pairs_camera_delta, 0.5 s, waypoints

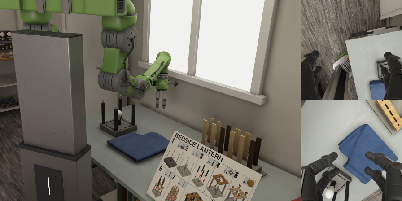R 57 16 1676, -4 93 35, -6 35 -93, 56, tips 19 -36 147, 18 36 146, -18 35 146, -18 -35 147. L -590 -170 1828, -3 94 34, 87 -14 47, 126, tips 18 74 147, 18 -74 147, -18 -74 147, -18 74 147. Base. Camera 826, 4 -94 -34

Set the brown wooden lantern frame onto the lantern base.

R: position x=+144 y=+54 z=-128 rotation rx=+0.5 ry=-22.5 rz=-8.5 grip=-1 thumb thumb_x=+0 thumb_y=+1 thumb_z=+0 index index_x=+0 index_y=+0 index_z=+0 ring ring_x=+0 ring_y=+0 ring_z=+0 | L: position x=+1 y=+0 z=+0 rotation rx=+0.0 ry=+0.0 rz=+0.1 | base forward=+0 left=+0 turn_left=+0.0
